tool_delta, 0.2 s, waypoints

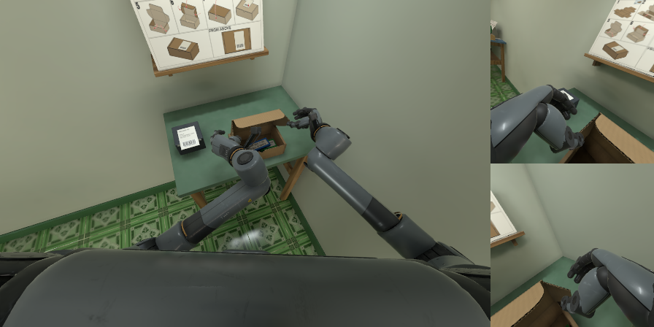R 187 476 497, -62 57 53, 63 -4 78, 36, tips 16 21 123, 26 73 124, 6 73 125, -13 40 66. L -57 476 409, 15 59 80, 98 3 -21, 36, tips 16 -20 124, 26 -73 125, 6 -73 124, -13 -40 67. Base. Head 2 58. Camera 1446, 0 85 53, 100 0 0

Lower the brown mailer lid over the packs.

R500501510500500500501t500499500i499500500m500500500r500500500 L500501511500500500499t500500500i500501500r500500500 B500500500 E499500
